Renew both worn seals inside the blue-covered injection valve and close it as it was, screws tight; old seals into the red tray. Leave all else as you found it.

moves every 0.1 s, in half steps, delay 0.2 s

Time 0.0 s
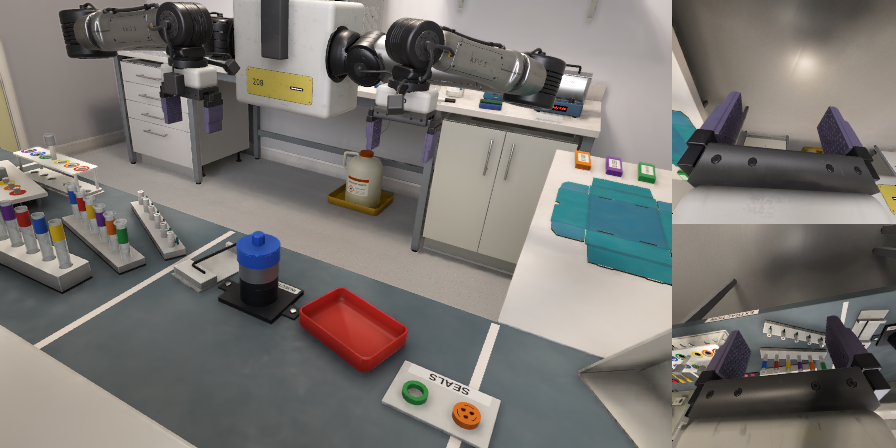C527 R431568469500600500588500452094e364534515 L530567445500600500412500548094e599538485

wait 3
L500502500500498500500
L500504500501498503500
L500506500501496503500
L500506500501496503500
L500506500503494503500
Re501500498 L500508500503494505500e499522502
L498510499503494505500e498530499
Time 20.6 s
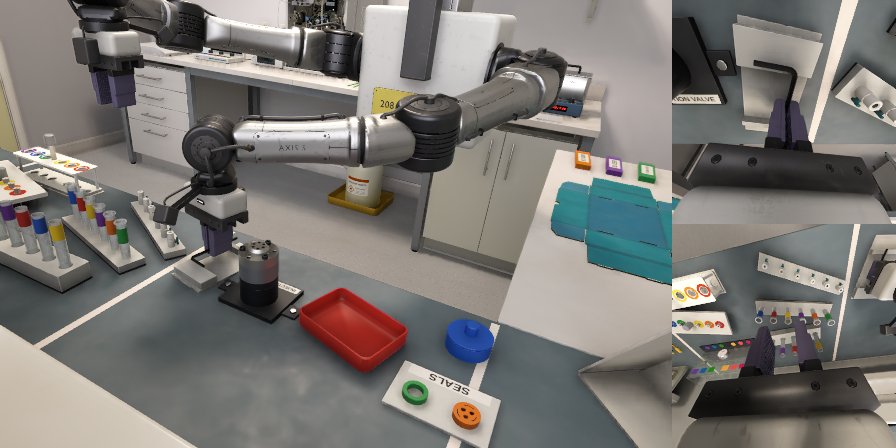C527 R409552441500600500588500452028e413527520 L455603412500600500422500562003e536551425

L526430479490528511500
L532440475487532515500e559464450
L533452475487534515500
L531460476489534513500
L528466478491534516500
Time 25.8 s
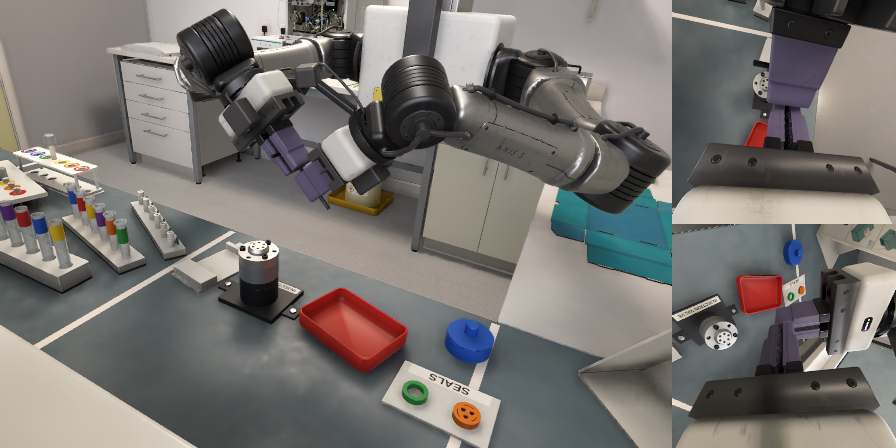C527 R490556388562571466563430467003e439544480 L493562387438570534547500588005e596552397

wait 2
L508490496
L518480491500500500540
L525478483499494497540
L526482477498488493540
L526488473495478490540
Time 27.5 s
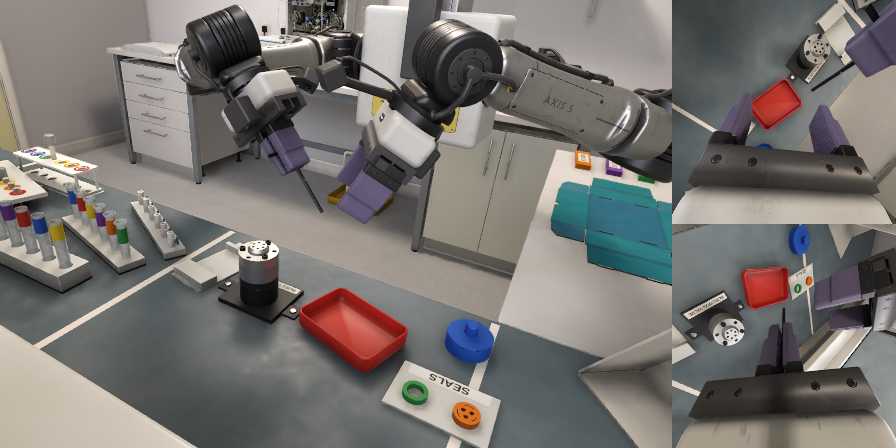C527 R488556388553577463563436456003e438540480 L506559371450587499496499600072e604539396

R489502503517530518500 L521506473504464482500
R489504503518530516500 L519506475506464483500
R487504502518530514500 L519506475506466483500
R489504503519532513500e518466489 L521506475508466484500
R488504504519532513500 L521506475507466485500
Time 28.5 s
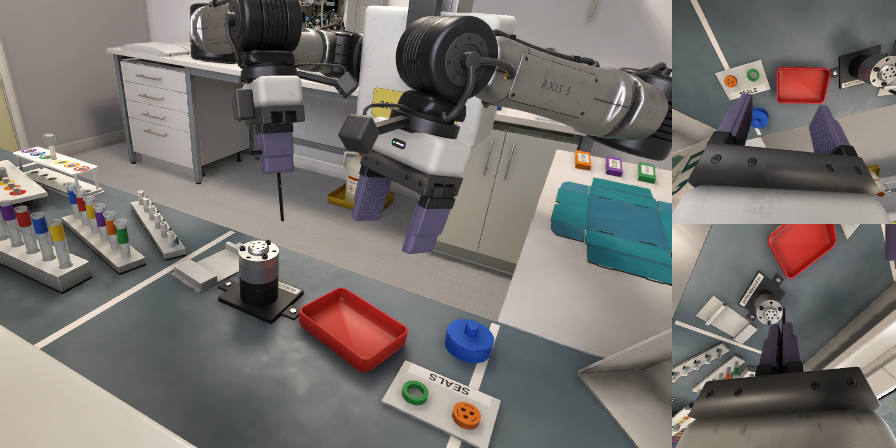C527 R482559390510596476537473411003e445526475 L517562358484598488438500578072e598532397

R490514505522532505500 L518510478513466487500
R494518506522528505500 L514508482511466491500
R496512505518524504500 L514502483511470493500
R497516503512516502500 L508502488508482494500
R497516503506508500500 L506502494505492497500
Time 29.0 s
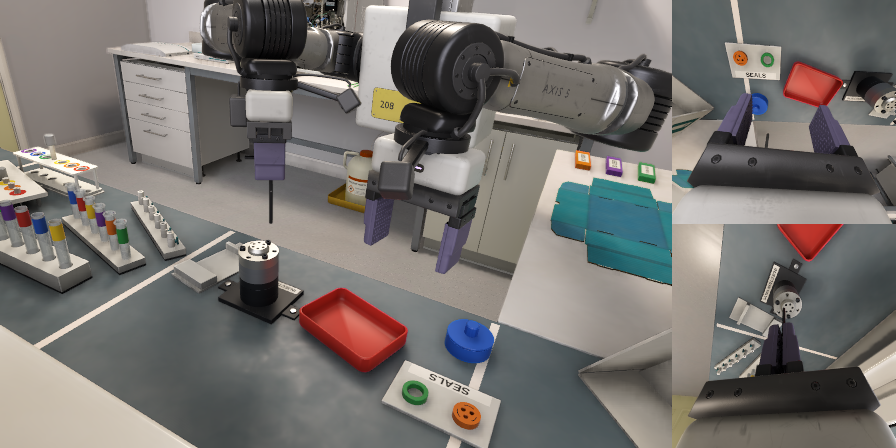C527 R480561391501600494511494401003e452524471 L522564352497600496417500555072e591531397

R497512501
hold
R500500500500500500500
hold
hold
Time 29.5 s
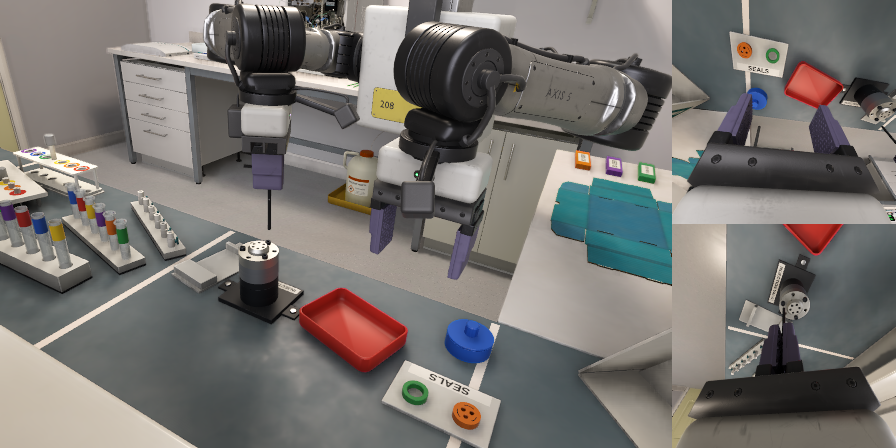C527 R479564392500600500503500400003e454525469 L524564350500600500412500548072e589531397

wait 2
R497504501
R497510501
R497518501
R499520502
R500516500
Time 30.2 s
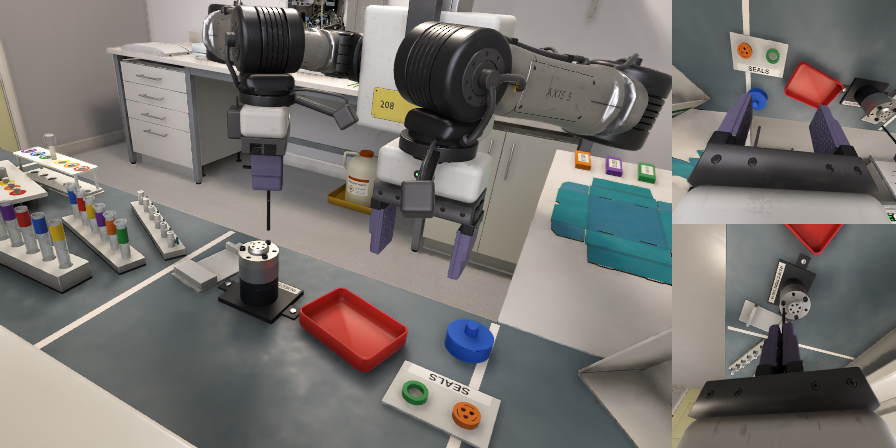C527 R479565392500600500503500400003e454526470 L524564350500600500412500548072e589531397

R500512500
R500510500
R500510500
hold
hold
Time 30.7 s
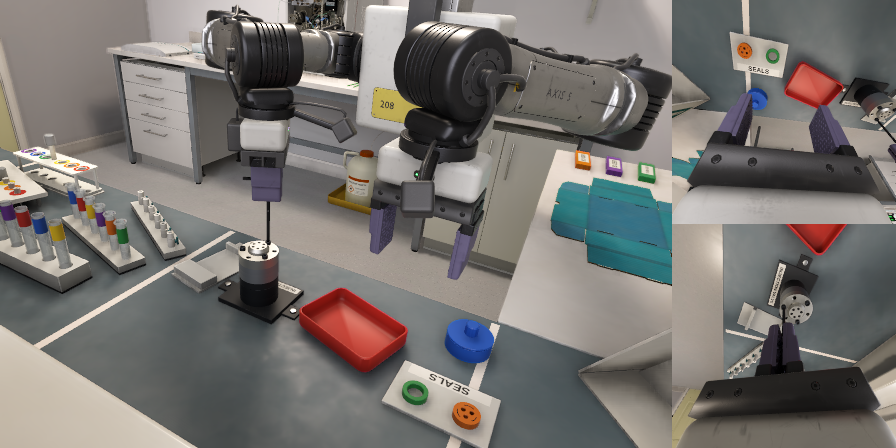C527 R479569392500600500503500400003e453528470 L524564350500600500412500548072e589531397

hold
R500500500500476500500
R500500500500446500500
R500500500500418500500e500498500
R500500500500400500500
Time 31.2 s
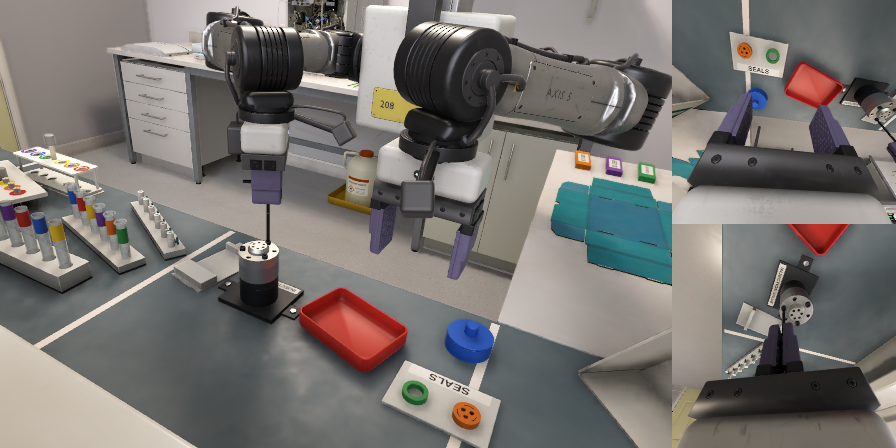C527 R479570392500600500505500400003e453528470 L524564350500600500412500548072e589531397

R500500500500390500500
R500500500500388500500
R500500500500390500500e500498500
R500500500502388501500
R500500500502388501500
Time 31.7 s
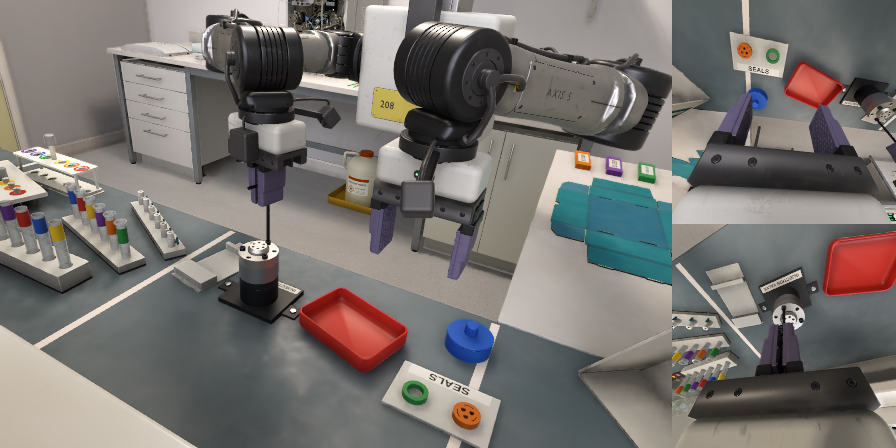C527 R479570392500600500583500444003e453530470 L524564350500600500412500548072e589531397

R499500502500388500500
R499500502500388500500e500500500
R499500502500388500500
R499500502499388502500
R499500502499388502500e501498498
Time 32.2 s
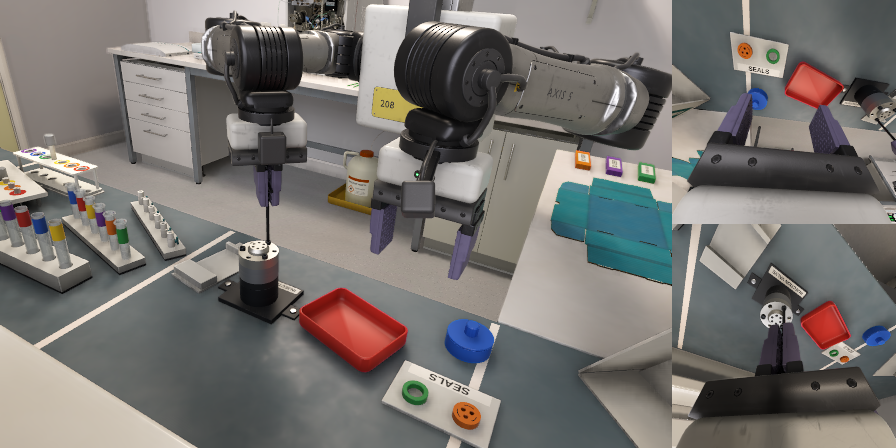C527 R479570392501600500591500540003e453530470 L524564350500600500412500548072e589531397

R498500499501390503500
R498500499502390501500
R497500501499388502500
R497500501497388501500e496500501
R498500499499388502500
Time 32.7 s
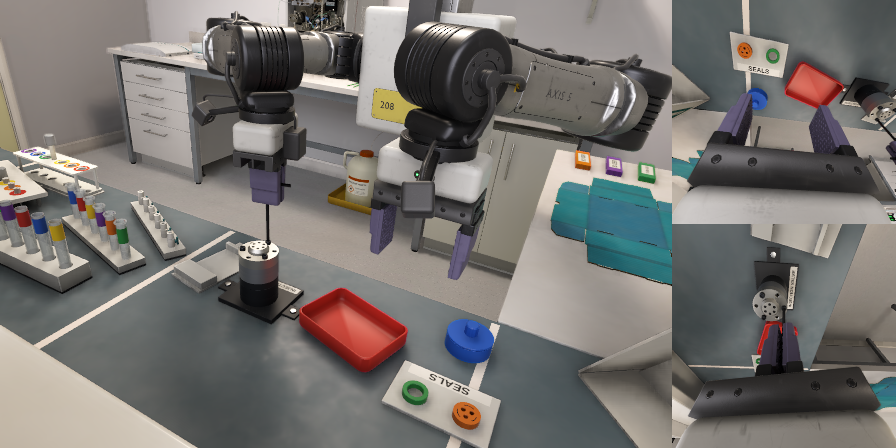C527 R479570392500600500515500599003e453530469 L524564350500600500412500548072e589531397

R498500499499388502500
R498500499499388502500e500498500
R498500499500388500500
R498500499500388500500
R498500499497392501500
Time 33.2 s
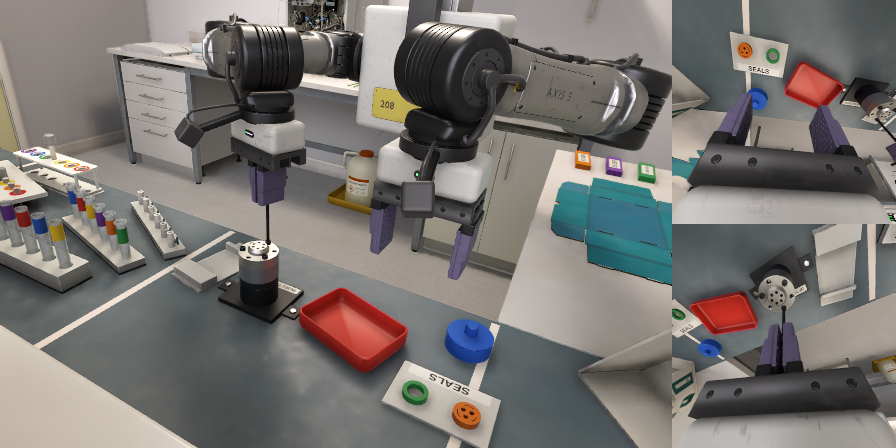C527 R479570392500600500424500564003e453531469 L524564350500600500412500548072e589531397

R500500500497408501500e497498501
R501500498500432500500
R501498498500474500500
R500494500500510500500
R499492502498518499500
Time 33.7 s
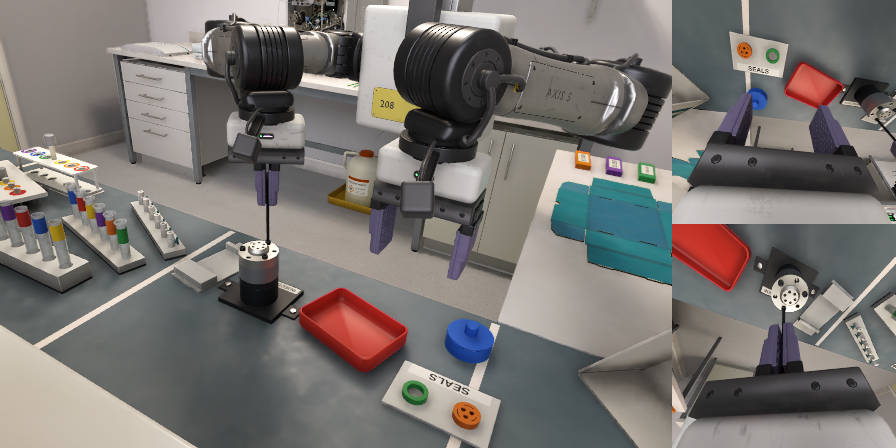C527 R479570392500600500401500484003e453531469 L523564350500600500412500548072e589531397

R499492502500512500500
R499496502500526500500
R500498500500550500500
R500500500500578500500e500494500
R500500500500598500500
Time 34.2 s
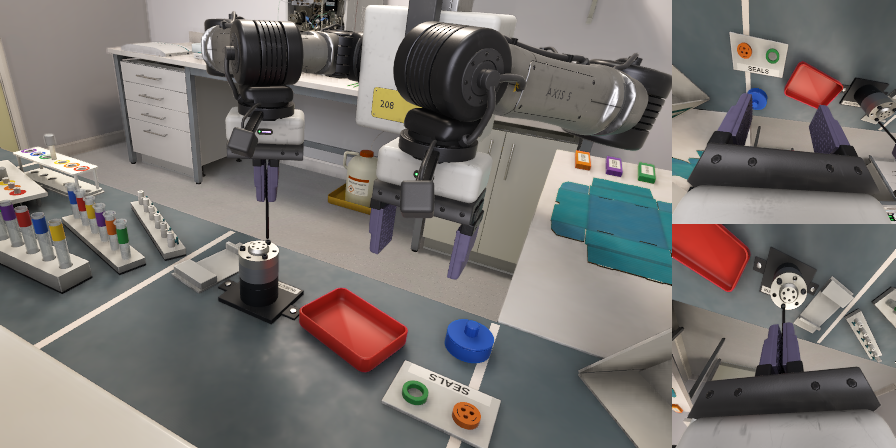C527 R478568393500600500400500496003e452531470 L523564350500600500412500548072e589531397

R500498500500608500500
R500500500500610500500
R500500500500610500500e499494502
R500500500500610500500
R498498499500612500500
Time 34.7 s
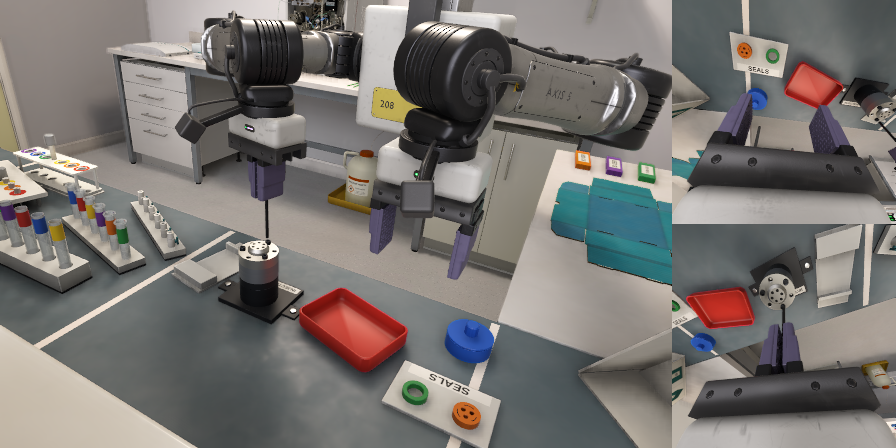C527 R478568393500600500425500566003e452530470 L523564350500600500412500548072e589531397

R500500500501612498500e500498500
R500502500501610498500
R500500500500610500500
R500500500502610501500e502498501
R502500501500610500500
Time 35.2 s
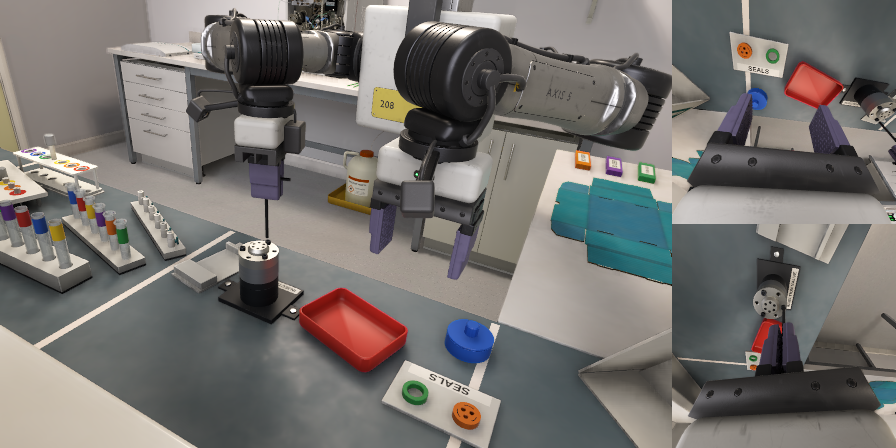C527 R478568393500600500525500597003e452529470 L524564350500600500412500548072e589531397

R500500500500610500500e499494502
R500502500500610500500
R500498500501610498500
R500500500501610498500e499496502
R500500500500610500500
